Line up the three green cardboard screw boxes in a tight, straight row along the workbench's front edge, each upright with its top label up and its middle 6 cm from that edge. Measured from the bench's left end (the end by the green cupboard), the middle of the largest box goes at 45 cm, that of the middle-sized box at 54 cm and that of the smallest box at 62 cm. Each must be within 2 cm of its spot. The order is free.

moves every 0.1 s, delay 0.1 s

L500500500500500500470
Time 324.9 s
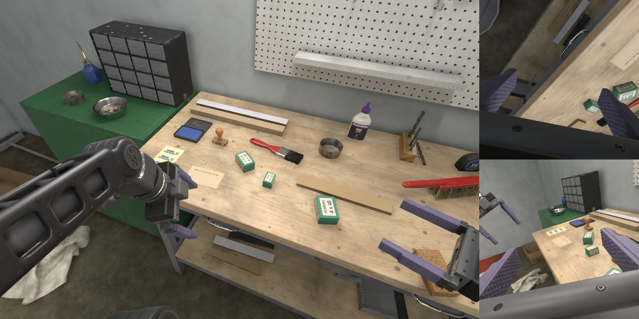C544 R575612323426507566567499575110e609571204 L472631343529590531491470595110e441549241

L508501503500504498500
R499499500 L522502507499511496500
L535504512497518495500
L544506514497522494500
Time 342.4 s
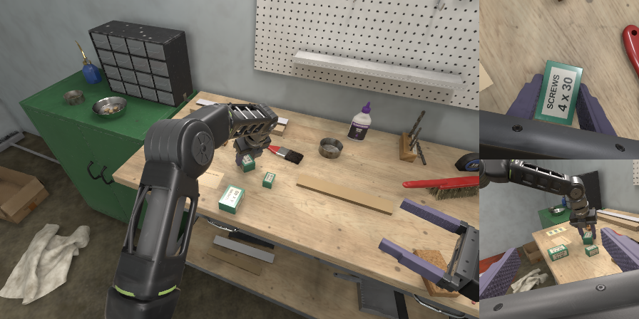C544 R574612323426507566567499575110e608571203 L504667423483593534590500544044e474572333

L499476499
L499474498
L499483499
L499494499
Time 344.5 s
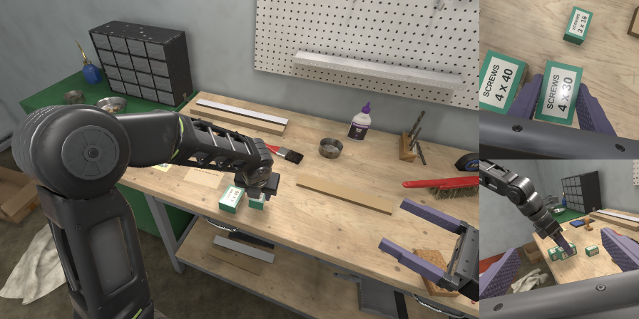C544 R575612323426507566567499575110e608571204 L515661374513593536594500466044e454548306

L500517494
L499511498500501500500
L499505499500501500515
hold
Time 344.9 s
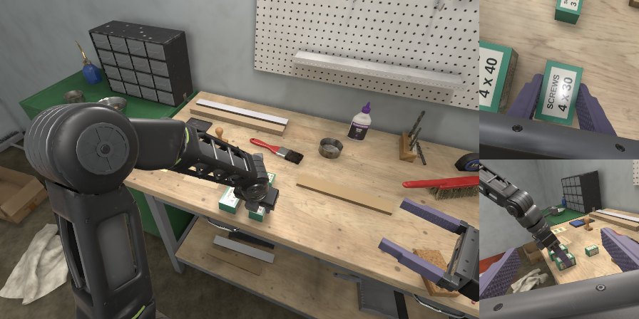C544 R575612323426507567567500575110e608571204 L515668372515593535592500460044e455549308

hold
hold
hold
hold
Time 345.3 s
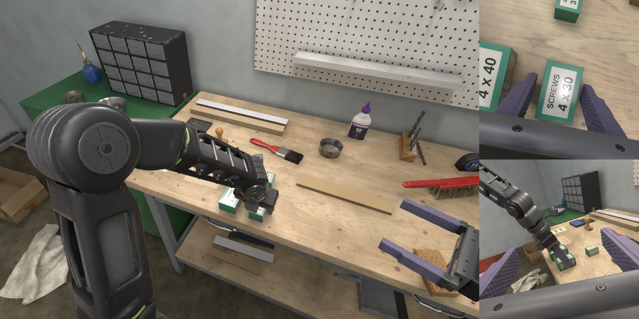C544 R575612323426507566567499575110e608571204 L515668372515593535592500460059e455549308

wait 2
L499485500
L500471503500500500497
L504466515499499500500
L508469529
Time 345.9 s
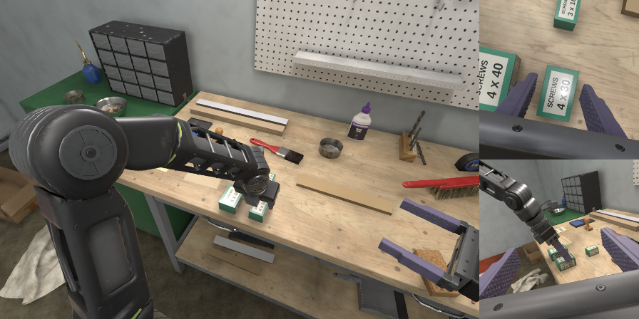C544 R575612323426507566567499575110e609571204 L516658375515593534592500460056e453548305

L512479539499499500500
L513488542e511514527
L511497537500499500500
L507502528500499500500
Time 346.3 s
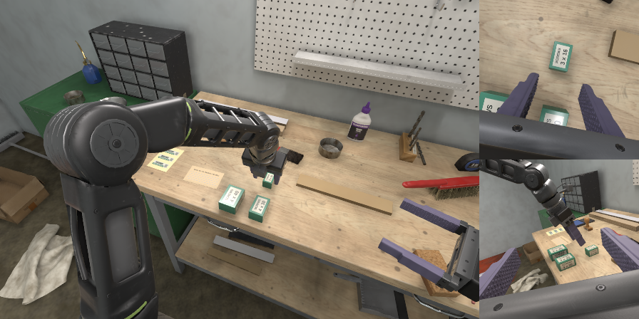C544 R575612323426507567567500575110e608571203 L522653393514594533592500462056e457553315

L504501514
hold
hold
hold
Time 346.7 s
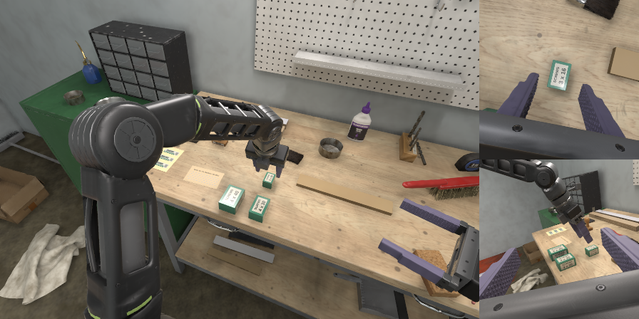C544 R574612323426507567567499575110e608571203 L523653395514593533592500462056e459555318

L501511504
L503523508
L504528510500501500500
L503526509500501500482
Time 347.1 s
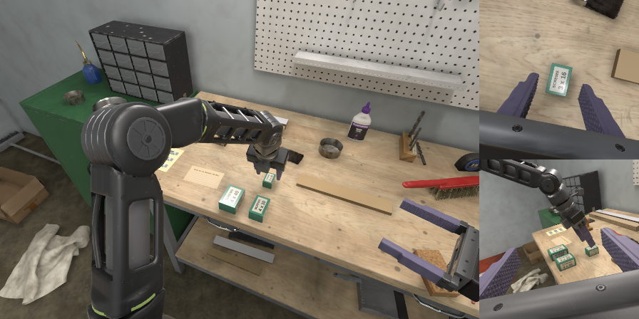C544 R575612323426507567567500575110e608571203 L524661399514593533592500461056e462559322

L502521506
L502514504
L501506502
hold
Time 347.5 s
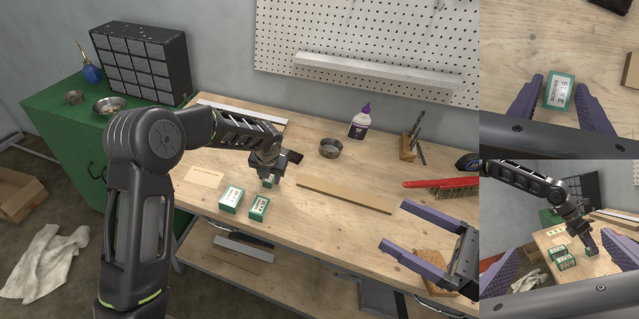C544 R574612323426507567567499575110e608571203 L525668401514594533592500461038e465562326

hold
L499499499501500500488
hold
hold
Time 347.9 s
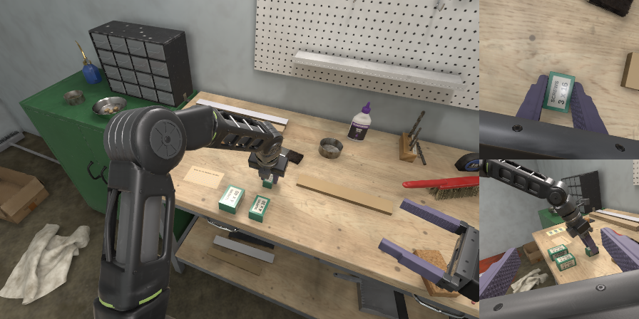C544 R575612323426507566567499575110e608571203 L525668401514593533592500461031e465562325

hold
L499498499
L499492500
L499484500
L499477499
L499475499
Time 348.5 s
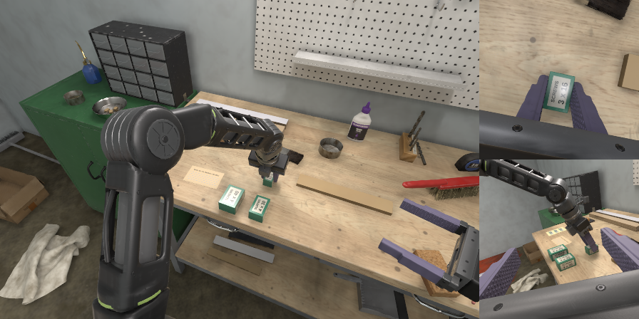C544 R574612323426507566567499575110e608571203 L525663401514593533592500461031e463560323

L499483499
L499494499
hold
hold
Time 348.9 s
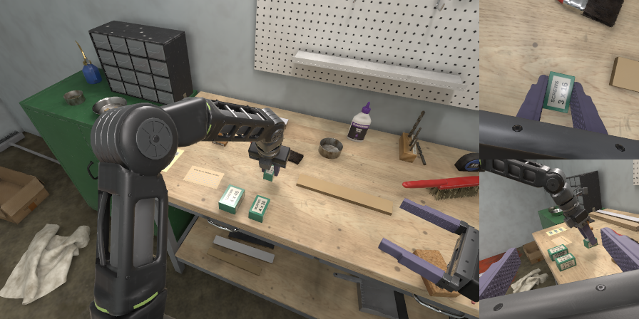C544 R575612323426507566567499575110e608571203 L525658401514593533592500461031e463559322

L502495484500500499504
L506490468
L509488457
L511491451
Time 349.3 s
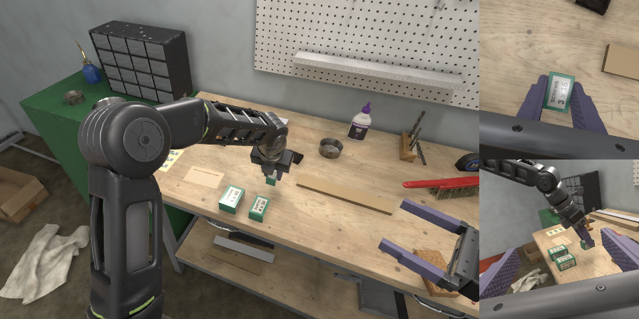C544 R574612323426507566567499575110e608571203 L528655389515593534592500461031e461554316

L512498448
L511506449
L509518458499501500500
L506527469
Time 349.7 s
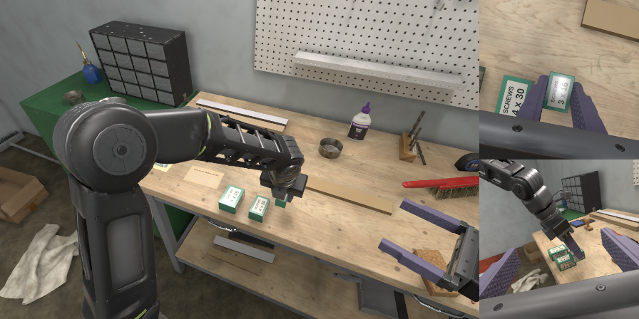C544 R575612323426507566567499575110e608571204 L533658368515593534592500461031e461549309

L502528482
L501522492
L500513497
L499505499500500500515
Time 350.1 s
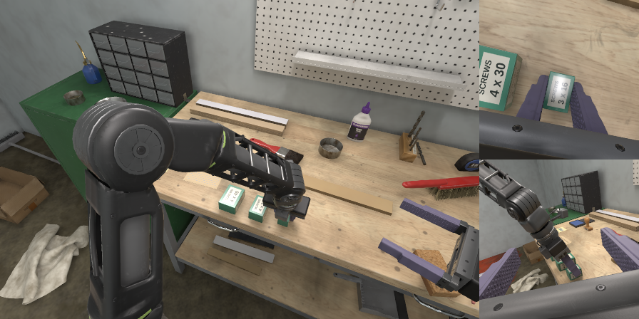C544 R575612323426507567567500575110e608571204 L534668363515593533592499460031e466551311

hold
L498500500
hold
hold
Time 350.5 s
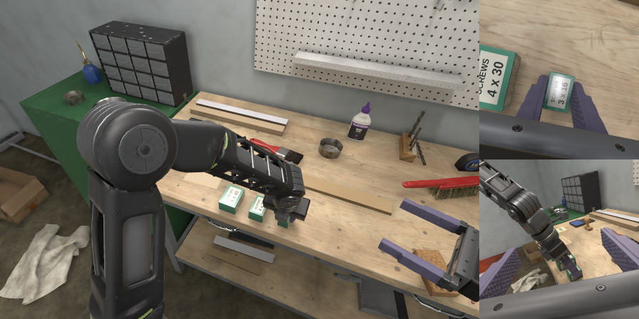C544 R575612323426507566567499575110e608571204 L534668363515593533592500460040e466551311

hold
hold
hold
L498487497
L496474493500500500540
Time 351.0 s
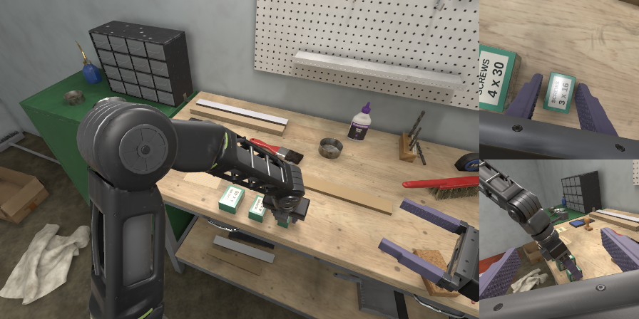C544 R575612323426507566567500575110e608571203 L533666363514593533592500460046e465550310

L493464489500500500540
L489460486500500500540
L486461483500500500540
L484465481499500500540
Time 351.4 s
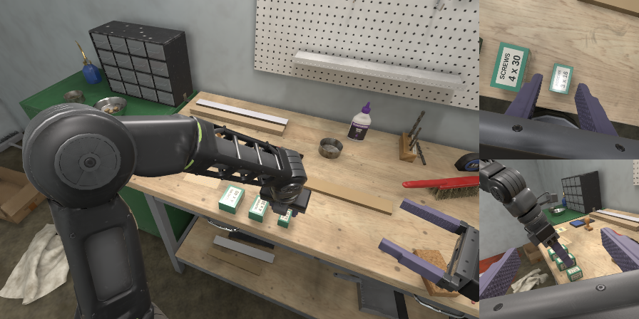C544 R575612323426507566567499575110e608571204 L529648357515593533592499460057e454545299

L485472482499500500540
L487480486500500500538
L492490492
hold
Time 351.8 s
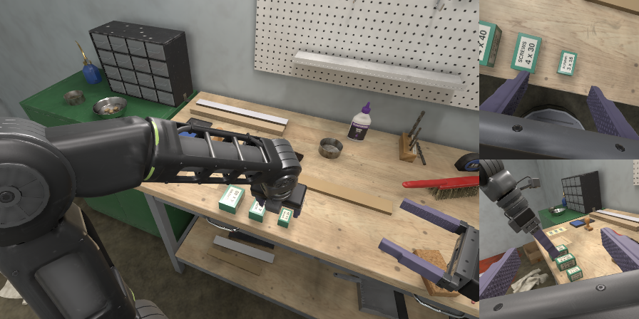C544 R575612323426507566567499575110e609571204 L525641352515593533592499460089e447544291

L499499499
hold
hold
L499500500
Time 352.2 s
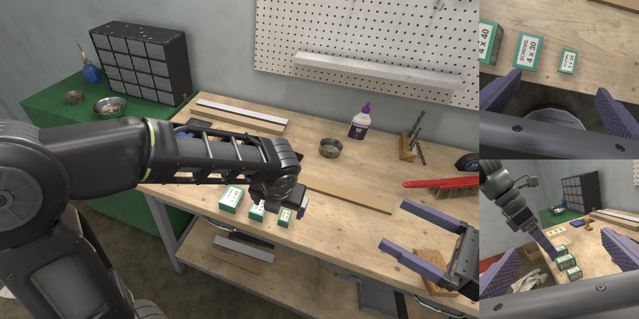C544 R575612323426507566567499575110e608571204 L524641352515593533592500460100e447544291

hold
hold
hold
hold
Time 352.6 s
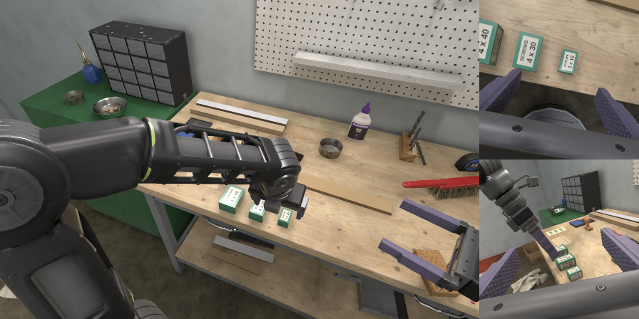C544 R575612323426507566567499575110e608571204 L524641352515593533592500460100e447544291

hold
hold
